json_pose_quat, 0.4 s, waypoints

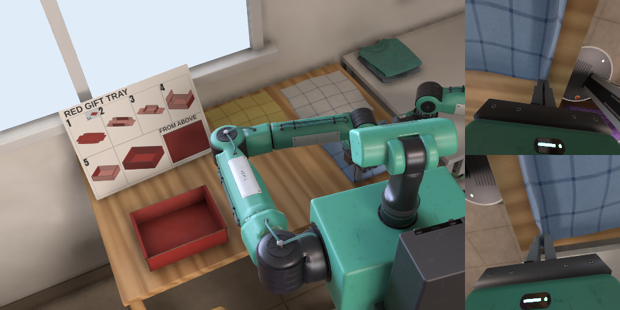R 462 -304 803, 0 0 -100, 99 17 0, 9. L 424 -93 801, 0 0 -100, -98 -18 0, 2. Base. Camera -546 412 2040, 68 -10 -72, -24 -97 -9
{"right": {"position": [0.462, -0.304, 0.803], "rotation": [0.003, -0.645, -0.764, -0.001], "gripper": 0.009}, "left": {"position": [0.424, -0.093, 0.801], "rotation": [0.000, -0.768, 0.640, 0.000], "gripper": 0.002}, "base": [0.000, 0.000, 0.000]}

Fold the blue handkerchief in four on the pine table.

{"right": {"position": [0.464, -0.303, 0.805], "rotation": [0.003, -0.645, -0.764, 0.000], "gripper": 0.005}, "left": {"position": [0.426, -0.093, 0.804], "rotation": [0.000, -0.769, 0.639, 0.000], "gripper": 0.000}}
